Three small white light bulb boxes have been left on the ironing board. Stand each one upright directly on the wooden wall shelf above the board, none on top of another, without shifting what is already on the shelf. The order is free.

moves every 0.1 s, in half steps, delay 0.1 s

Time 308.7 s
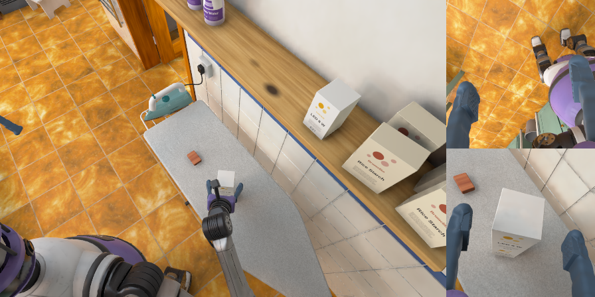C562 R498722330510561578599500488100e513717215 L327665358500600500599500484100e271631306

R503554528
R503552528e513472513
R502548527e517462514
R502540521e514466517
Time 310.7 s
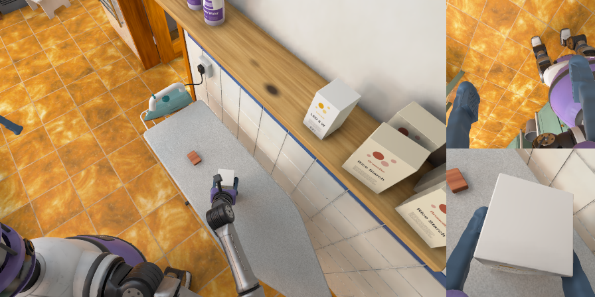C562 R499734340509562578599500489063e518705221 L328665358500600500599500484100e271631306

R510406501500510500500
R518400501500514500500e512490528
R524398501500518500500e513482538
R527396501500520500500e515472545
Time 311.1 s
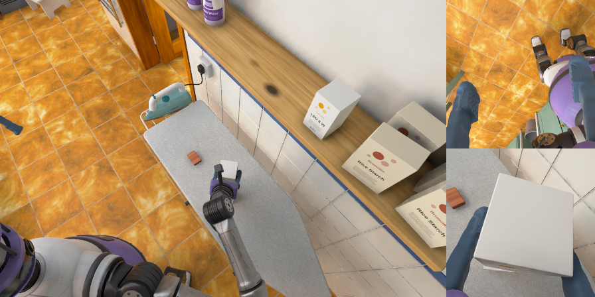C562 R502713340516562577598500480063e520703224 L327665358500600500599500484100e271631306

R525396502500520500500
R524396501500520500500
R525394500500522500500
R525396500501522499500
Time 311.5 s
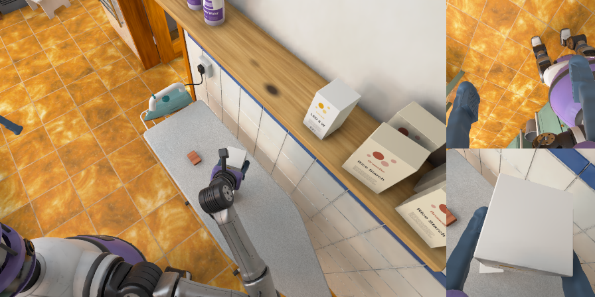C562 R508690340527562574594500465063e523695234 L328665358500600500599500484100e271631306

R524396501501520499500
R523394503500520500500
R520394503500520500500e494430547
R517394503500520497500
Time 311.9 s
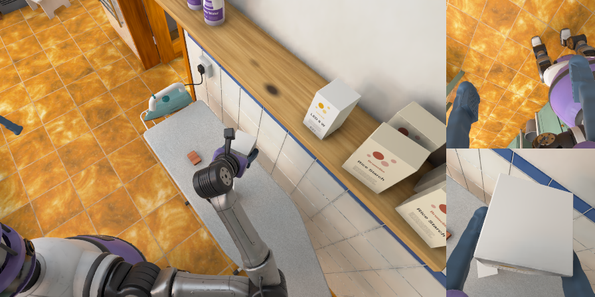C562 R513666340538562569587501451063e524683246 L328665358500600500599500484100e271631306

R517392503500520497500
R514396503500520500500
R513394504501518499500
R511394503501518499500
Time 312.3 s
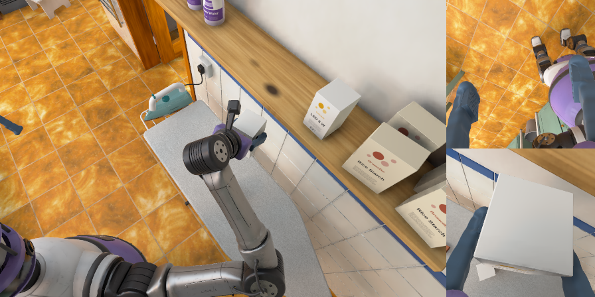C562 R517643341548562562579500439063e520666256 L328665358500600500599500484100e271631306

R510394504501520499500e458422535
R519396512501520499500e451422533
R534404522501520499500
R556432537500518497500
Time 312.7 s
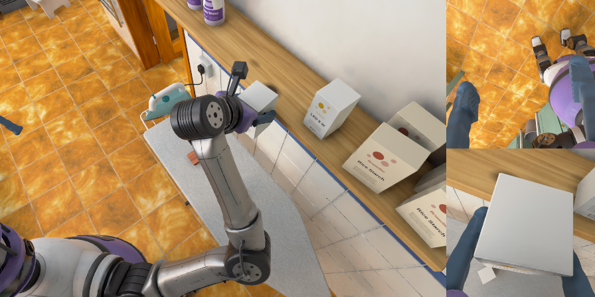C562 R520619343556563554569500428063e511649265 L327665358500600500599500484100e271631306

R574462553501516496500
R586486561503514497500
R584504560503512497500
R567516549
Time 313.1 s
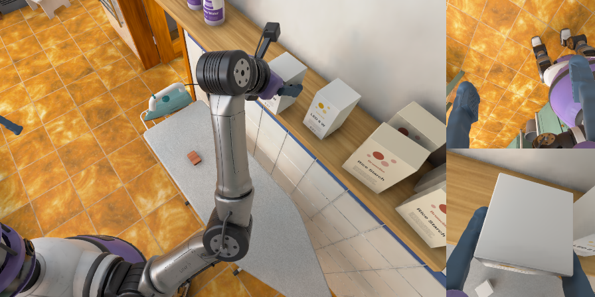C562 R536612354562563547561500420063e500640276 L328665358500600500599500484100e271631306

R546520533500502497500
R524514515
hold
hold
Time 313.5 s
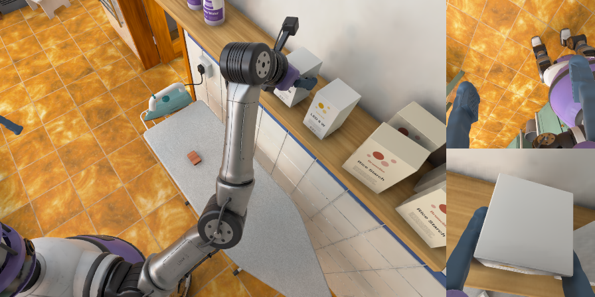C562 R545615360564562546559500419063e498640282 L328665358500600500599500484100e271631306

hold
R501502501
R501506501
R500508500
R500510500
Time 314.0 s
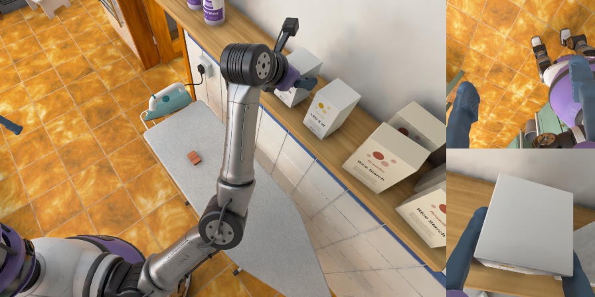C562 R545615360564562546559500419063e498640281 L327665358500600500599500484100e271631306

R500510500
R500510500
R500510500
R500500500500500500500
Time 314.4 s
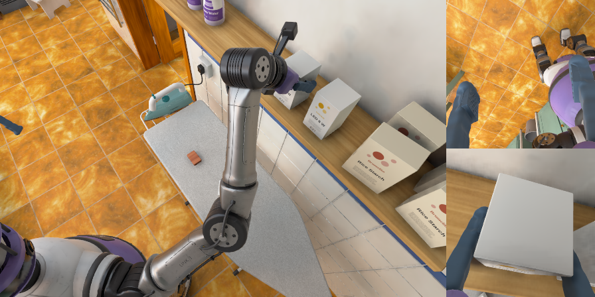C562 R545617360564561546559500419063e500642280 L327665358500600500599500484100e271631306

hold
hold
hold
hold
hold
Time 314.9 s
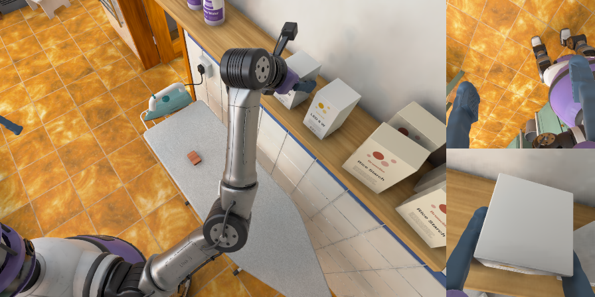C562 R545617360564561546559500419063e500642280 L327665358500600500599500484100e271631306

R500500500500500500525
hold
R499500501
hold
hold
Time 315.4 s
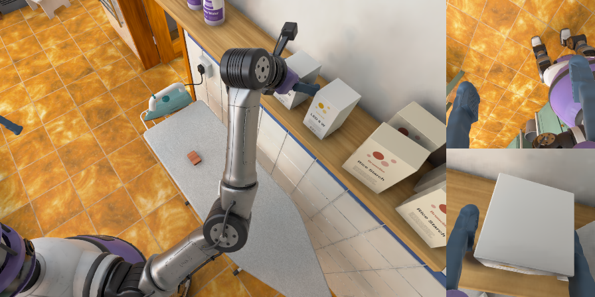C562 R545617360564561546559500419088e500642280 L328665358500600500599500484100e271631306

hold
R477498483
R453498465500500500512
R433496449
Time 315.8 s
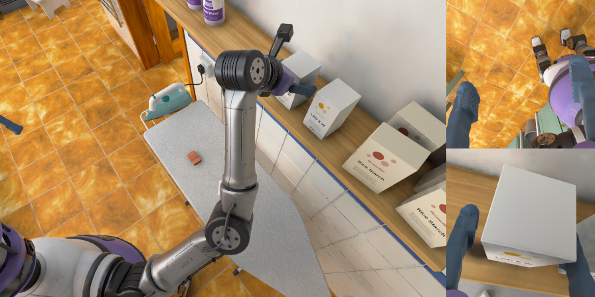C562 R541617358564561546559500419088e501642279 L328665359500600500599500484100e271631306

R419496437
R413506438499502501500
R414522445499504501500
R424550460499506501500
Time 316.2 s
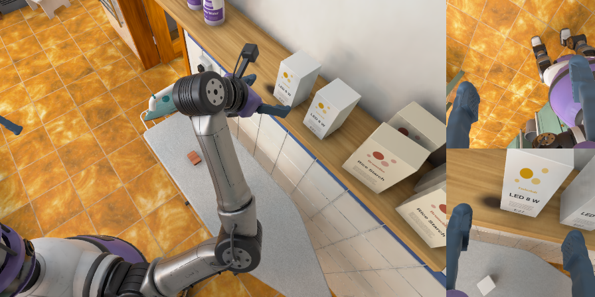C562 R523618345565561546558500419100e506644271 L327665358500600500599500484100e271631306

R437574475499510501500e518514473
R450592491500512500500e515512470
R458600495500512500500e514514480
R460604501499512501500e511514491
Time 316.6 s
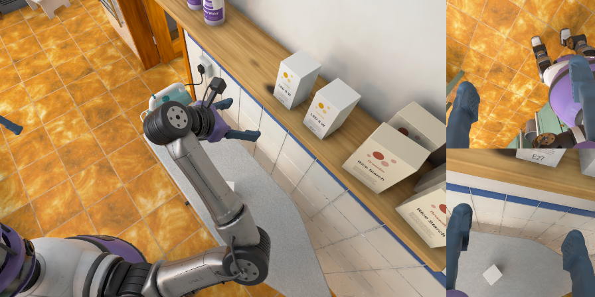C562 R510635340569559542552500415100e510648265 L327665358500600500599500484100e271631306

R462602502499512501500e506510500
R462602502499512501500e503508506
R460600501500512500500e500506514
R460600501500512500500e496502521
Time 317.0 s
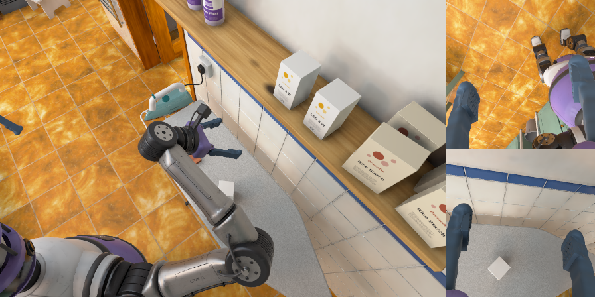C562 R501657340573559535544500410100e512650264 L328665358500600500599500484100e271631306

R462600499500512500500e490498527
R460598501500512500500e483486529
R460600501500512500500e479486538
R460600501500512500500e474486547
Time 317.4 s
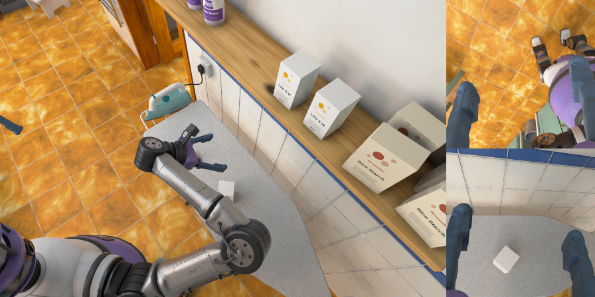C562 R493680340577557528535500406100e510649270 L328665358500600500599500484100e271631306

R462600502500512500500e468486556
R463600501500514500500e467496566
R465602499500514500500e468512573
R470604499500514500500e470524574
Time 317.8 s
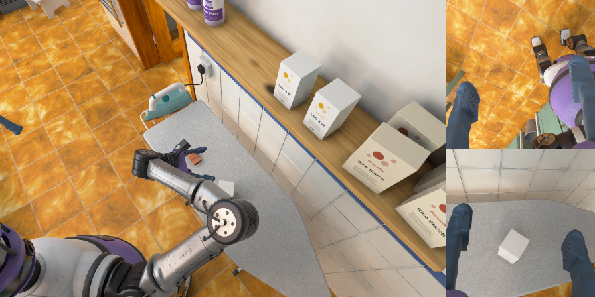C562 R484702340580556520525500403100e503647282 L327665358500600500599500484100e271631306

R477604500500516500500e470534574
R484606499500518500500e473544571
R489606497501518501500e475552565
R494606497501520501500e480558558
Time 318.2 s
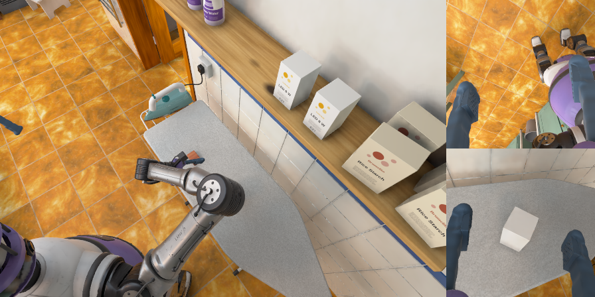C562 R480726340583555510512500401100e496655299 L327665358500600500599500484100e271631306

R500608497500520500500e480562553
R506608497499520501500e486572543
R508600497500520503500e496578530
R507578496501516501500
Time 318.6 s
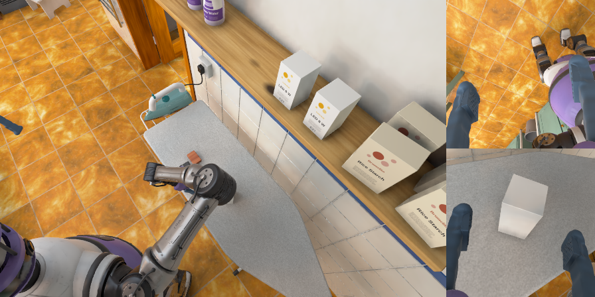C562 R480749339583555496496500400100e492669311 L327665358500600500599500484100e271631306

R503554497501510501500
R501526499501506501500
R500508500
hold
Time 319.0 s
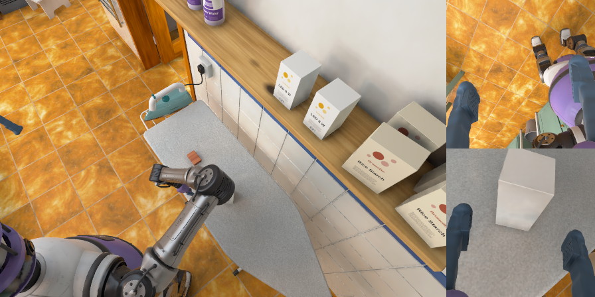C562 R481759339583556490488500401100e491679315 L327665358500600500599500484100e271631306

hold
R521508498
R540516497
R552524495
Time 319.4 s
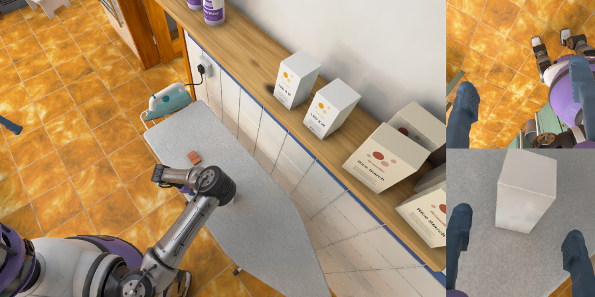C562 R484761339582556490488500401100e492679314 L327665358500600500599500484100e271631306

R558526495500502500500e534518474
R556522494e541524467
R551516494e541528464
R541510495e534524468
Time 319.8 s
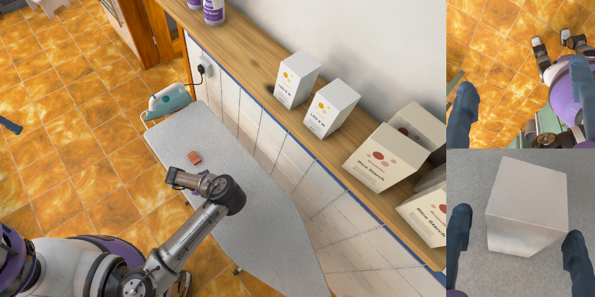C562 R496766337582556490487500401100e499683308 L327665358500600500599500484100e271631306

R531504497500500500460e524514476
R518502498500500500460
R508500500500500500460
R503498500500500500466
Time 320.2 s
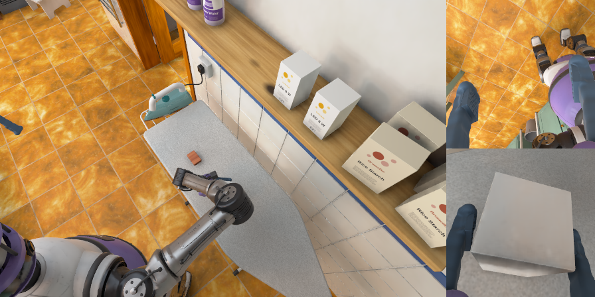C562 R502767337582556489487500401081e505686303 L328665358500600500599500484100e271631306

R500500500
hold
hold
R500500500500500500492
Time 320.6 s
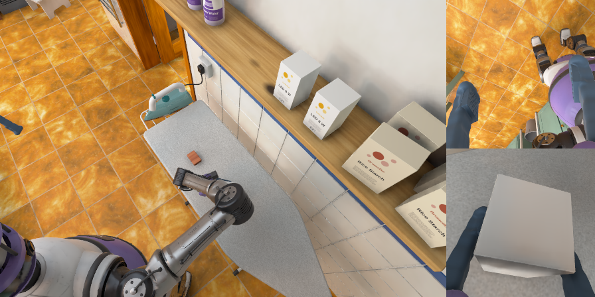C562 R502767337582556489487500401064e505686302 L328665358500600500599500484100e271631306

hold
R500500500500500500504
hold
hold
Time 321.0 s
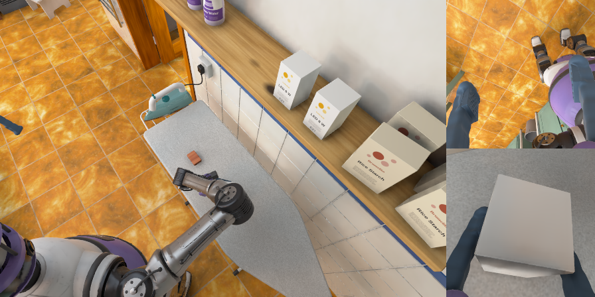C562 R502767337582556489487500401063e505686302 L328665358500600500599500484100e271631306

R500472500
R500442500
R499422504500498500500
R499412510500494500500
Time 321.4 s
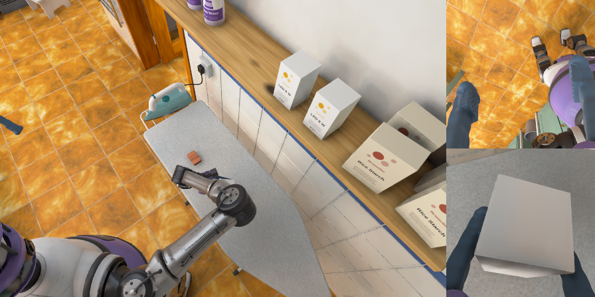C562 R502759337582556490488500401063e506683300 L328665358500600500599500484100e271631306

R500404517499492499500e507448476
R502400521499490499500e503446477
R499398524500488497500e502448475
R499398524501488499500
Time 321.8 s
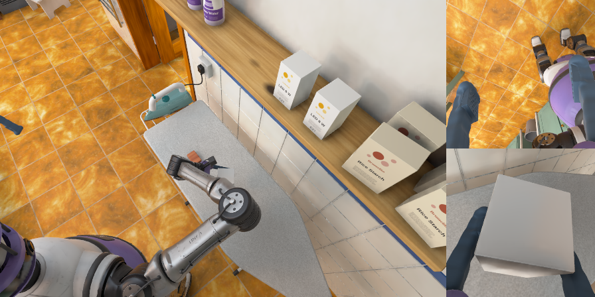C562 R502737341583556496495500400063e508672294 L328665358500600500599500484100e271631306

R499400524500488500500
R500400525499488499500
R500398525500488497500
R499398524500488500500e494458477
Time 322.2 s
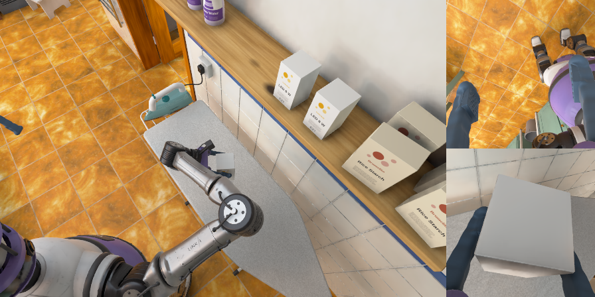C562 R502714347583556504505500400063e509663289 L328665358500600500599500484100e271631306

R500400523500488500500e491456477
R500400525501488499500
R498398525501486499500
R499398524500486500500
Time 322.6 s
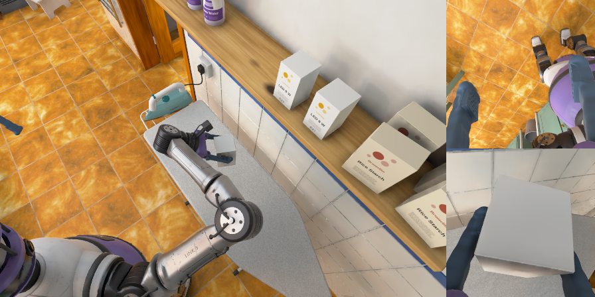C562 R502692352582556512514500401063e507654284 L328665358500600500599500484100e271631306

R500400523500488500500
R500398523501488499500e481464488
R500398520500486497500e480464489
R502398518501486499500e481468488
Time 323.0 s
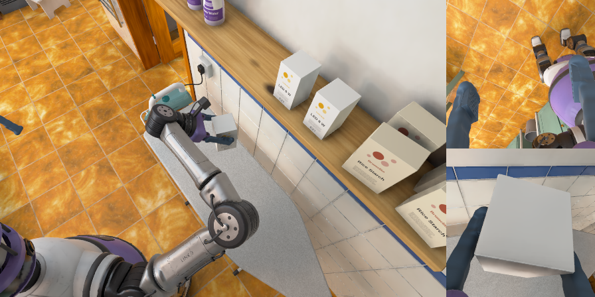C562 R502669357580556520524500403063e503647281 L328665358500600500599500484100e271631306

R503398517501486499500e480470489
R503396514500484500500e479470490
R503396511501484499500e477470492
R504398510501486499500e476470493
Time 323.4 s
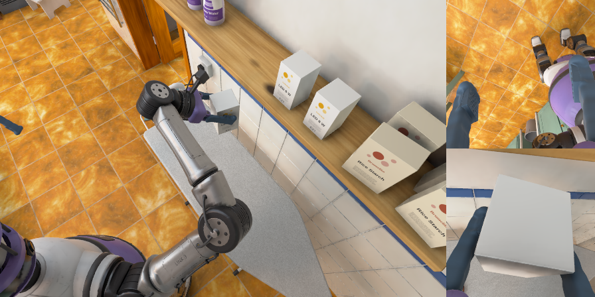C562 R502646361577557529535500406063e499640279 L328665358500600500599500484100e271631306

R504398510501484499500
R507398510501484499500
R520402517501484499500
R534412528501482499500
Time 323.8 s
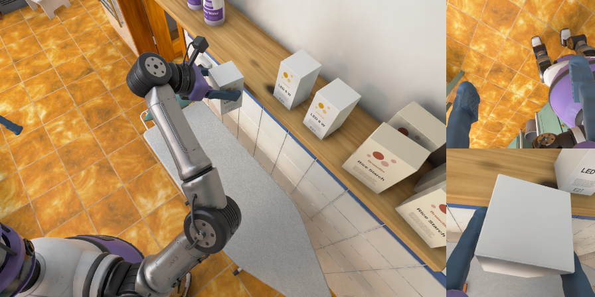C562 R504623363573557538546500411063e493633279 L328665358500600500599500484100e271631306

R556440543501484499500
R571468556500486497500
R580490561500488497500
R579506560503490497500
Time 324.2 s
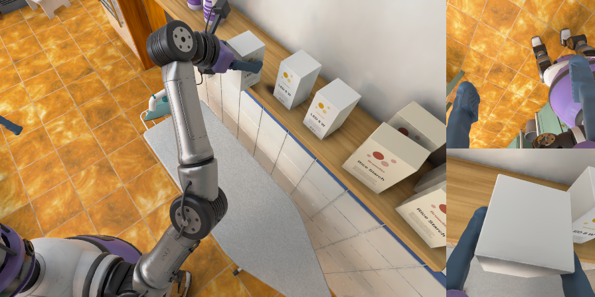C562 R517611373568557546556500417063e486631285 L328665358500600500599500484100e271631306

R561516546
R540520531501498499500
R520512517
R506504506
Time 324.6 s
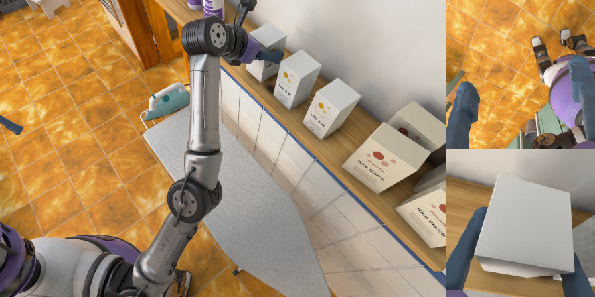C562 R529615381567556549559500419063e483635293 L328665358500600500599500484100e271631306

hold
hold
R500508500
R500514500
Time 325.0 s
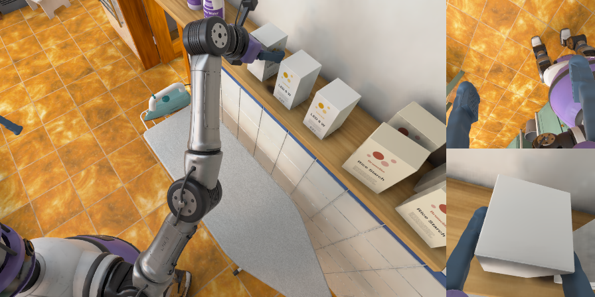C562 R529615381567556549559500419063e483635294 L327665358500600500599500484100e271631306

R500510500
R500504500500500500525
R500504500
hold
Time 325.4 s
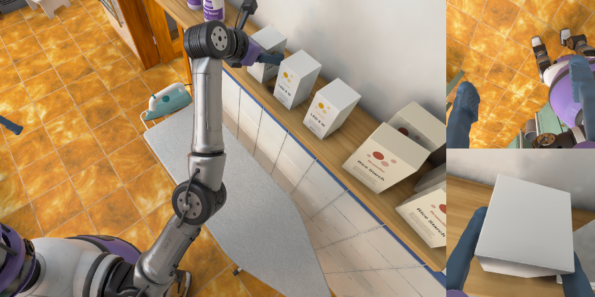C562 R529617382567556549559500419068e485636292 L328665358500600500599500484100e271631306

hold
hold
hold
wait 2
R480500486
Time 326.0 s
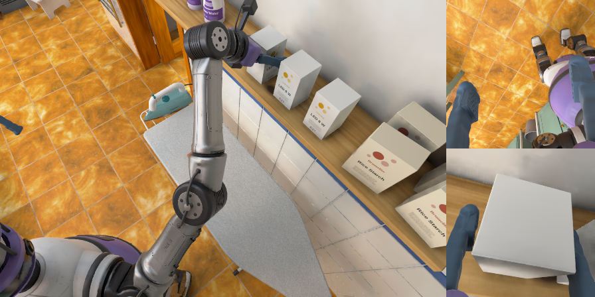C562 R529617382567556549559500419088e486636292 L327665358500600500599500484100e271631306

R459498471
R443494456
R431494447
R424498446
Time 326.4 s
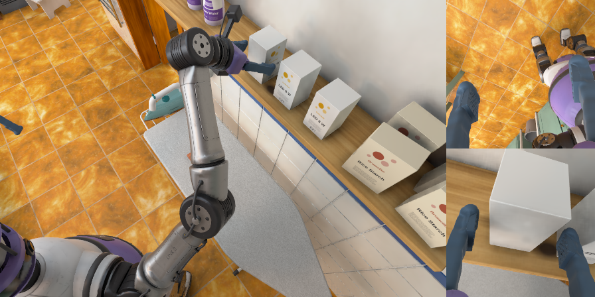C562 R519616374568555549559500419088e490635286 L328665358500600500599500484100e271631306

R423504444e509486459
R426510447
R430516449
R444518460
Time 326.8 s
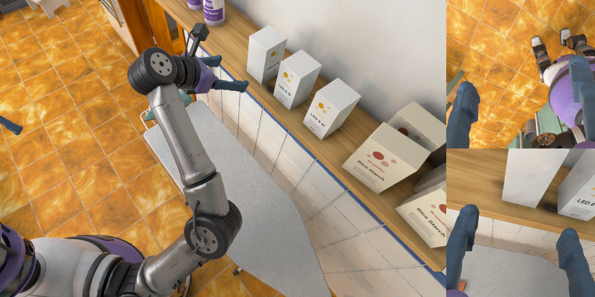C562 R503618362568555549559500419088e493633276 L327665358500600500599500484100e271631306

R464516474
R481510488
hold
hold
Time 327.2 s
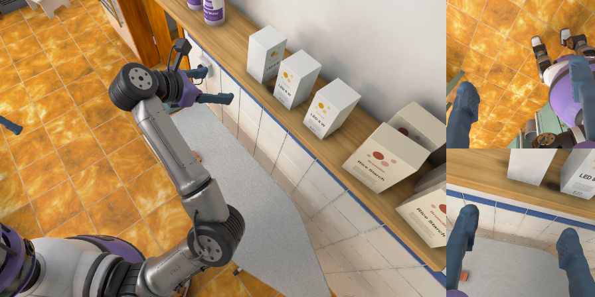C562 R496620357567555549559500419088e495633273 L328665358500600500599500484100e271631306

R500500500
hold
hold
hold
